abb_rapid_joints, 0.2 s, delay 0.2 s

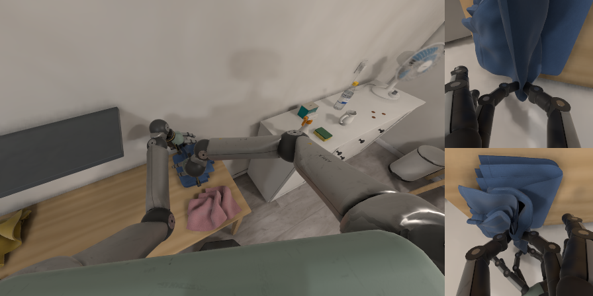R joints 65 8 -94 91 -54 -55 43, 544 106 113, 55 20 -81, -34 94 0, 4, tips 0 -18 144, 23 78 145, 0 4 143, -23 87 141. L joints 24 -10 9 83 -11 -88 -67, 671 159 118, 33 -20 -92, -26 92 -29, 1, tips 0 14 143, 23 -88 141, 0 -5 145, -23 -78 145. Torso joints 829. Base. Head -6 52. Camera 130 -7 768, 61 -6 -79, -10 -99 0
T_ROB_R: MoveAbsJ [64.8,8.1,-94.3,90.8,-54.1,-54.7,43.2], vmax, fine, tool0;
T_ROB_R: g_MoveTo 4.2;
T_ROB_R: Set_thumb [0.0,-17.6,143.9];
T_ROB_R: Set_index [23.0,77.6,145.0];
T_ROB_R: Set_middle [0.0,4.2,143.3];
T_ROB_R: Set_ring [-23.0,86.8,141.4];
T_ROB_L: MoveAbsJ [24.3,-10.1,8.8,83.2,-10.9,-87.5,-67.1], vmax, fine, tool0;
T_ROB_L: g_MoveTo 1.3;
T_ROB_L: Set_thumb [0.0,14.3,143.1];
T_ROB_L: Set_index [23.0,-87.6,140.9];
T_ROB_L: Set_middle [0.0,-4.7,144.7];
T_ROB_L: Set_ring [-23.0,-77.9,145.0];
Set_torso [829.0];
Set_base [0.0,0.0,0.0];
Set_head [-6.0,52.0];

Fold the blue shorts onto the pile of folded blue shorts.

T_ROB_R: MoveAbsJ [63.3,5.1,-95.9,87.0,-51.4,-55.0,41.8], vmax, fine, tool0;
T_ROB_R: g_MoveTo 0.0;
T_ROB_R: Set_thumb [0.0,6.2,131.8];
T_ROB_R: Set_index [23.0,77.3,145.2];
T_ROB_R: Set_middle [0.0,-25.5,123.4];
T_ROB_R: Set_ring [-23.0,86.8,141.5];
T_ROB_L: MoveAbsJ [23.0,-11.4,14.7,83.0,-13.5,-85.4,-70.5], vmax, fine, tool0;
T_ROB_L: g_MoveTo 0.5;
T_ROB_L: Set_thumb [0.0,-7.3,132.0];
T_ROB_L: Set_index [23.0,-88.2,140.5];
T_ROB_L: Set_middle [0.0,26.9,122.8];
T_ROB_L: Set_ring [-23.0,-78.7,144.6];
Set_base [-0.2,0.1,0.0];
Set_head [-5.9,51.9];
